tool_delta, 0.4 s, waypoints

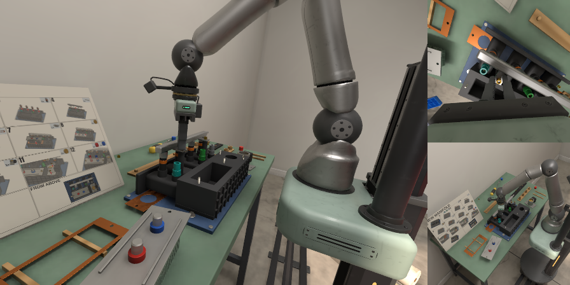R -69 161 550, 1 100 0, -22 0 98, 15. Base. Camera 311, 3 26 97, 99 -12 0

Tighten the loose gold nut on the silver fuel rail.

R500500500499500396500 B500500500
